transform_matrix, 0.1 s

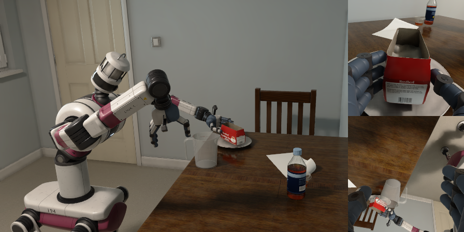R 719 -305 1042, -3 42 -91, -94 -33 -12, 99, tips 0 -59 145, 23 58 147, 0 58 147, -23 58 146. L 751 428 822, 77 -62 -16, -63 -77 -1, 60, tips 0 41 145, 23 -35 146, 0 -37 147, -23 -37 147. Camera 1182 -1462 1488, -35 89 -29, 94 34 -6
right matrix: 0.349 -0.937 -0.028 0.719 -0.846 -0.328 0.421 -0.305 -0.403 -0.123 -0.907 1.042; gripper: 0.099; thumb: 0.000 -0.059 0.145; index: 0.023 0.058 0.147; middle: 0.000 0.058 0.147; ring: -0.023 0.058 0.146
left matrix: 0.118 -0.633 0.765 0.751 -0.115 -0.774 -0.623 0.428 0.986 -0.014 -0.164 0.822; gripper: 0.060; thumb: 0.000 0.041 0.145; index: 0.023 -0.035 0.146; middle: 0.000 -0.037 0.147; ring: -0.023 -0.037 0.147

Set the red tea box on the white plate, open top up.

right matrix: 0.349 -0.937 -0.028 0.719 -0.846 -0.328 0.421 -0.305 -0.403 -0.123 -0.907 1.043; gripper: 0.100; thumb: 0.000 -0.060 0.145; index: 0.023 0.058 0.146; middle: 0.000 0.058 0.146
left matrix: 0.105 -0.633 0.767 0.752 -0.092 -0.774 -0.626 0.427 0.990 -0.005 -0.139 0.818; gripper: 0.045; thumb: 0.000 0.027 0.143; index: 0.023 -0.028 0.145; middle: 0.000 -0.029 0.146; ring: -0.023 -0.030 0.146
